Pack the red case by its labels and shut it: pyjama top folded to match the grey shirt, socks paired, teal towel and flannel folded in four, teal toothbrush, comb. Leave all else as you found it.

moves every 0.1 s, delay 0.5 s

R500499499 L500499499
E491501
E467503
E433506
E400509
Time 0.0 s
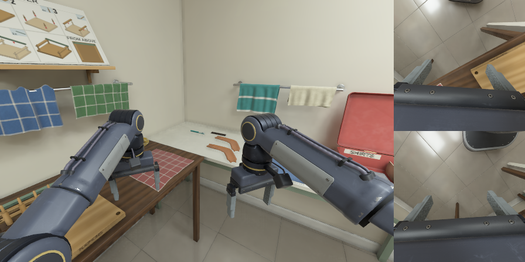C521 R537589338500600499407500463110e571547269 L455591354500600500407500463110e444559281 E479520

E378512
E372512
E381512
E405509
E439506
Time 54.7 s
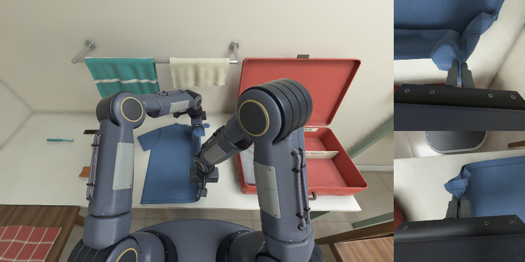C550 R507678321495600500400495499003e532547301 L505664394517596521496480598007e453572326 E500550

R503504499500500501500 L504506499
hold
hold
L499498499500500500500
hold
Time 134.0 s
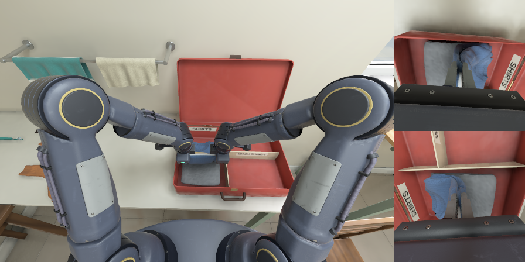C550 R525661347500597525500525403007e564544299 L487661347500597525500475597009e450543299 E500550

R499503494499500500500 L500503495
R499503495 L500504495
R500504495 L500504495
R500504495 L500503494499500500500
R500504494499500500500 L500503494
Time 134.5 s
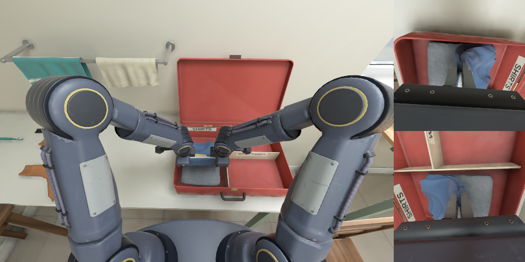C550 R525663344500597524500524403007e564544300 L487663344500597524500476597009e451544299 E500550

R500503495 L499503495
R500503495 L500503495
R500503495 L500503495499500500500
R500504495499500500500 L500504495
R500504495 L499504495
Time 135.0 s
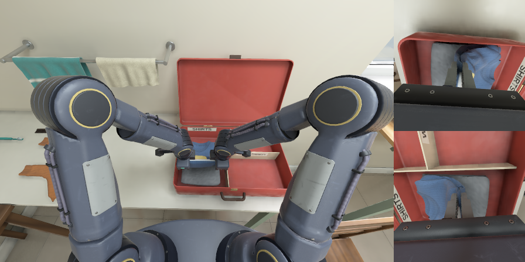C550 R525665342500597523500523403007e562545301 L487665342500597522500478597009e452544300 E500550

R500503495 L500504495499500500500
R500503494499500500500 L500504495
R500504495e501503504 L499504495499500500500
R500504495e500503504 L499503495
R499504495499500500500 L500504495
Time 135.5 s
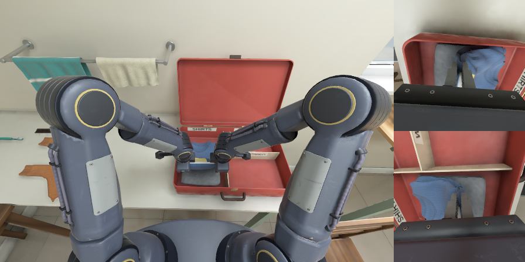C550 R525667340500598521500521402007e562545302 L488667340500598521500479598009e453544301 E500550

R499504495 L500504495499500500500
R500504495499500500500 L500504495
R500504495 L500504495499500500500
R500504495499500500500 L500504495499500500500
R500504495 L500503495499500500500
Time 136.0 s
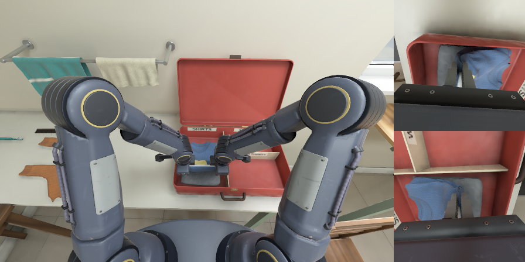C550 R525670337500598520500520402007e561546303 L487670338500598520500480598009e455545301 E500550

R500504495499500500500 L500504495499500500500
R500504495 L500504495499500500500
R500504495499500500500 L500504495499500500500
R500504495 L499504495499500500500
R500504496499500500500 L499504495499500500500
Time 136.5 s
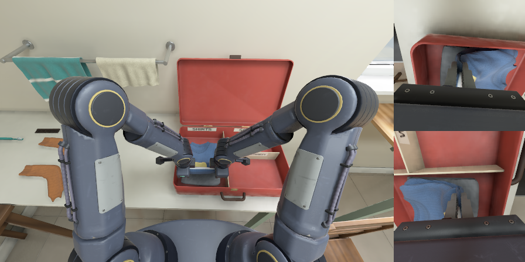C550 R525672335500598518500518402007e560547304 L487672336500598518500482598009e456546302 E500550

R500504495 L499504495499500500500
R500504495499500500500 L500504495499500500500
R500504495 L500504495499500500500
R500504496499500500500 L500504495499500500500
R499504495498500500500 L500504496499500500500
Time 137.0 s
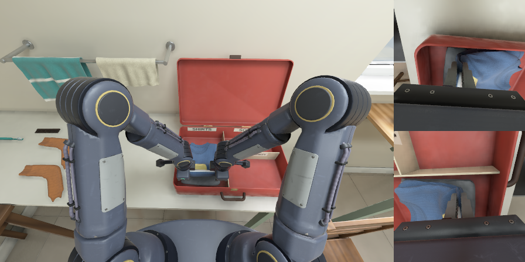C550 R525675333500599517500517401007e558548306 L487675334500599516500484599009e458547303 E500550

R499504495 L500504495499500500500
R500504495 L500504495499500500500
R500504495499500500500 L499505495499500500500
R500504495 L499505496499500500500
R500505496499500499500 L500504496499500500500
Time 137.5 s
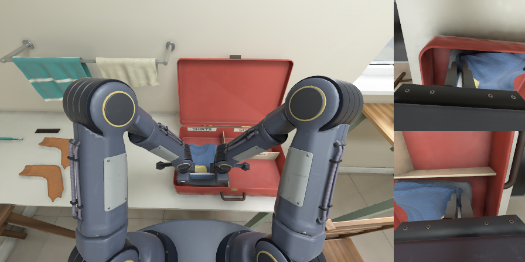C550 R525677331500599515500515401007e557549307 L488677331500599515500485599009e459548305 E500550

R500504496 L500503496
L500502497499500500500
hold
hold
hold
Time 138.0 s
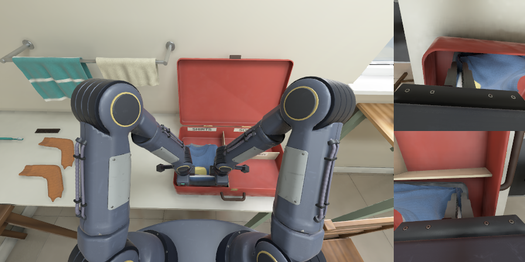C550 R525680329500599513500513401007e555550309 L487680330500599513500487599009e461549306 E500550

R500504500499500501500 L500504499499499500500
R499508500498500501500 L500508499498499500500
L500506499
R500501499499500500500
R500500499
hold
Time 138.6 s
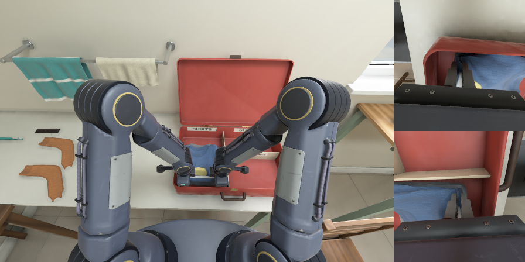C550 R525680329500599512500512401007e554551309 L488680329500599512500488599009e462550307 E500550

hold
R500500499501500500525 L500501500500501500523
hold
R500500499500500499500
hold
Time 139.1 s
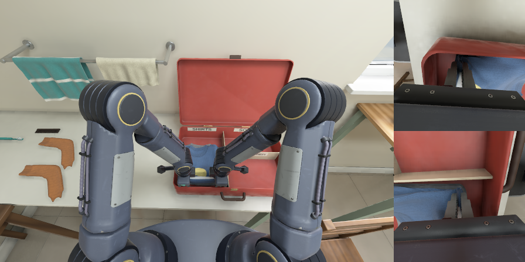C550 R525683329500599510500510401007e555553312 L488683329500599510499490599009e462552309 E500550

hold
hold
hold
hold
R500498496 L500498496
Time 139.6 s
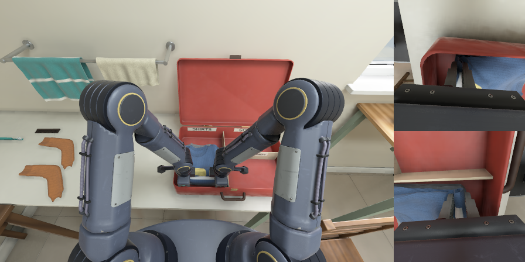C550 R525683329500599511500511401028e554553312 L488683329500599510500490599011e462552309 E500550

R500497492 L500497492
R499494490 L500494491
R499491491 L500491491
R500486494 L499486493
R501480496 L499480496
R501470498499500501500 L499470498499500500500
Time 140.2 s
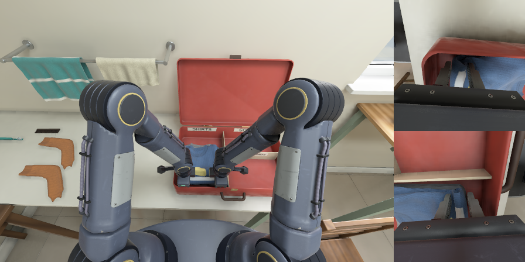C550 R525683328500599510500510401032e554552311 L488683328500599510500490599032e462552308 E500550

R501464499499501501503 L498463499499500500503
R502463499499502500500 L497463499499499500500
R502467499499503500512 L494468499499498500512
R505474501499506500500 L488474503499497500500
R510478504498509501514 L480477507499495500511
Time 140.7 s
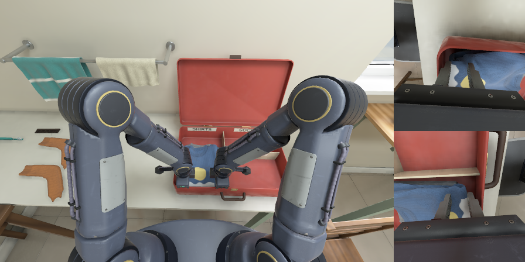C550 R525675325500599510500510401032e557548306 L488675325500599510500490599032e458547304 E500550

R514481506498511501500 L471480510498495500500
R517482508499511500507 L464482512498495500507
R519485509499510500500 L460486513499495500500
R521488511499509501506 L456488514500495500506
R520492510500508501500 L457491515500496500500
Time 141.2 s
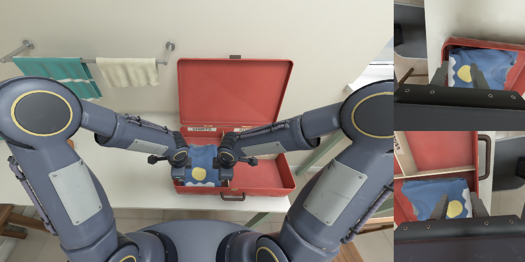C550 R527658326500600508493508401050e570541293 L484658326500600509497491600050e443540293 E500550

R520494510500507500505 L459494515499496500504
R518496509499506500500 L462497513499497500500
R516497508499506500500 L466498511500497500500
R509499504 L481498506
L494499501
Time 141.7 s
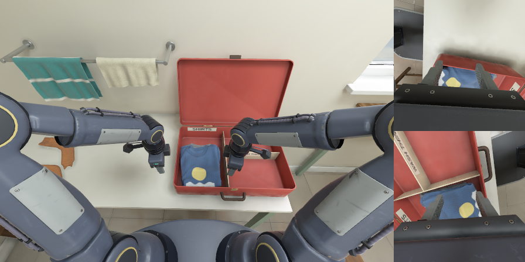C550 R537650331499600506474506404065e576539284 L463650333500600506487494599065e429538284 E500550

hold
hold
hold
L500499499 B500501500
B500507500
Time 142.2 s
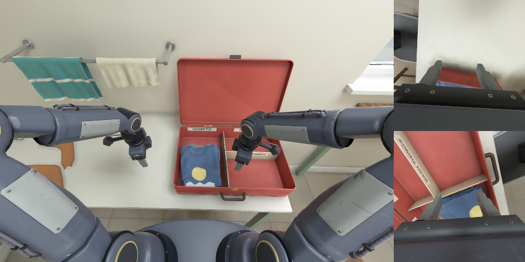C550 R544648335500600505465504406070e579539283 L447648339500600506483495598069e424539281 E500550

R500499499 B500516500
B501525500
B501533500
B501541500
B500547499
B501553499
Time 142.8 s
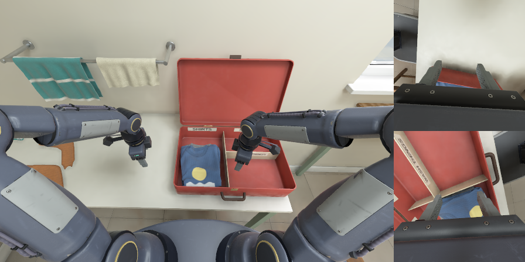C550 R544649335499600505465505406070e578539283 L447648339500600506483494598069e423539280 E500550

B501559500
B501564500
B501566500
B501569500
B501571500
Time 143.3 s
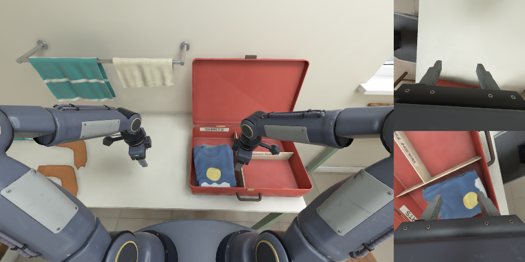C550 R544649335500600505465505406070e578539283 L447648339500600506483494598069e423539280 E500550

B501570499
B501570499
B501567500
B501566500
B501562500
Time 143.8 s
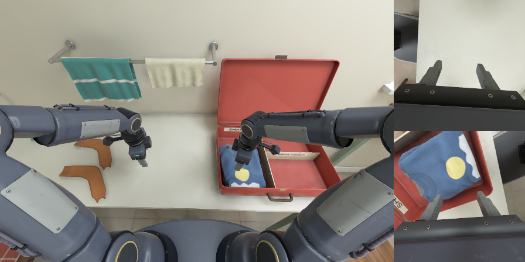C550 R544649335500600505465505406070e578539283 L447648339500600506483494598069e423539280 E500550

B501555500
B501550500
B501542500
B501536500
B501529499
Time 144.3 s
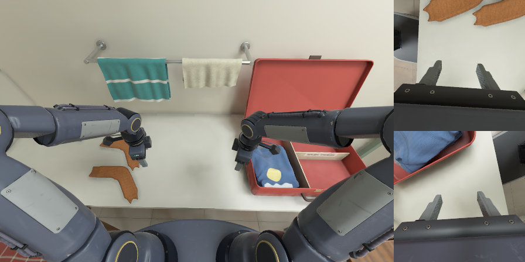C550 R544648335500600505465505406070e578539283 L447648339500600506483494598069e424539280 E500550

B500520499
B500511500
hold
hold
hold
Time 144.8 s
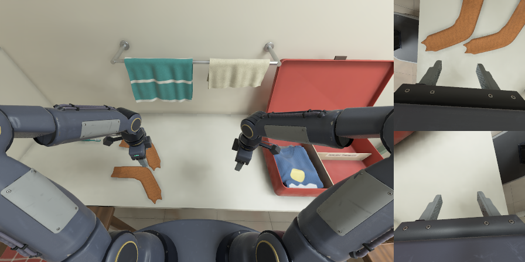C550 R545648335500600505465505406070e579539283 L447648339500600506483494598069e424539281 E500550

hold
hold
R487500502500498500497 L495500504500496500500
R475500504500495500496 L490501510500493500497
R466501506500493500500 L485502513499491500500
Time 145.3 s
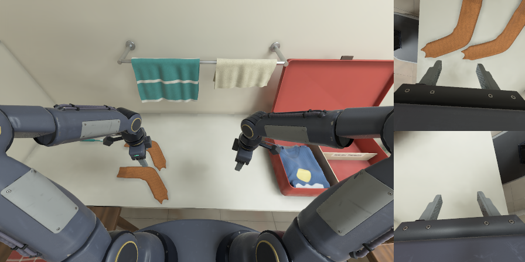C550 R544648335500600505465505406070e579539283 L447648339500600506483494598069e424539280 E500550

R463501507500492500500 L484502515500489500500
R460502508499491500500 L483504516500488499497
R457503509499491500495 L482505517500487499494
R454505509500490500500 L481507519499485500500
R454507509500489500496 L481508520499484500497
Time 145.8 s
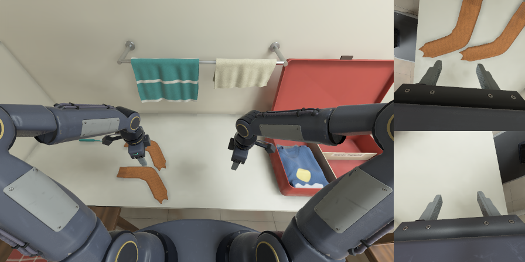C550 R539649336500600505469504405070e577540286 L445649341500600505478495597069e423539282 E500550

R452508510500488500500 L481510520500484500500
R452510510499488500497 L481511520500484500497
R453511510499488500500 L481513521499483500500
R454513510500488500497 L482514521499482499496
R456514510500487500500 L483515521500482500500
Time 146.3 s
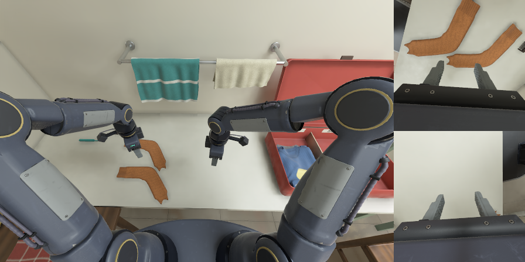C550 R517650341500600504485503401061e566544299 L436651350500600504456496590060e423543289 E500550

R458515510500487500496 L484516520500482500497
R460516510500487500500 L484517520500481500500
R462517510500487500497 L485518519500482500497
R465517509500488500500 L487517519499482500500
R468517509500488500500 L489517518499483499500
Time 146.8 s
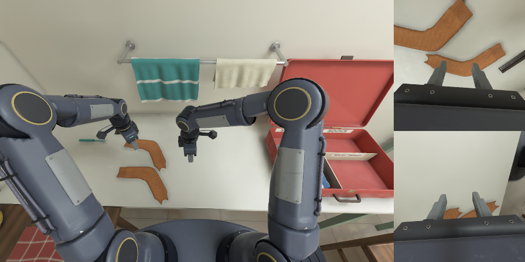C550 R492656346500600502507502400052e549554313 L425658362500600502430499571050e422550299 E500550

R471518508500490500500 L491518517500485500500
R474519507500492501497 L491518515501487500497
R478521507500494501500 L493519514501489500500
R481523507500495500500 L494520513500490500500
R484524506501495500500 L495520511500491500500
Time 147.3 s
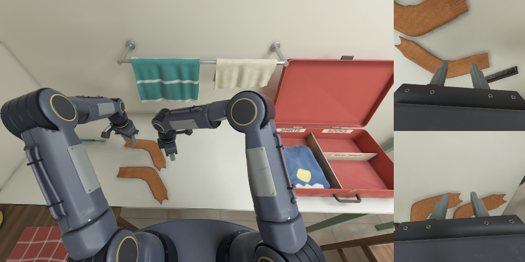C550 R470666352500600500531500405045e532568322 L416668373500600500410500544044e422561311 E500550

R486523505501495501500 L495519510501492501500
R488520504501496501500 L497516508501492501500
R491517503500497500500 L498513506500494500500
R495510501 L499508503500497500500
L500502501
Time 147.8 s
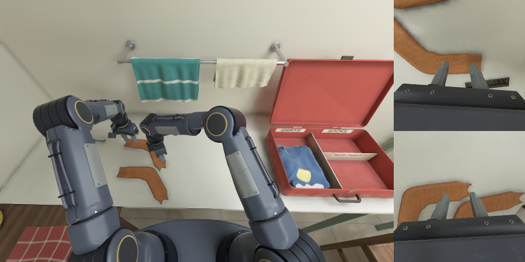C550 R456677356501600499544499410042e519583325 L412679381501600500402501521041e422572320 E500550

hold
hold
hold
R501503500 L501503499
R502507499501500501500 L501507499500499500500
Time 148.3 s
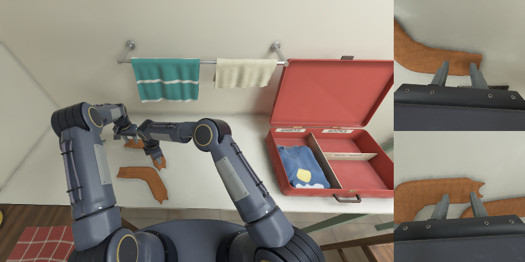C550 R450687358501600499550499414042e512594325 L410687385500600500400500509041e422581324 E500550

R502508499 L501508499
R502507499 L501507499
R501504499 L501504499
hold
hold
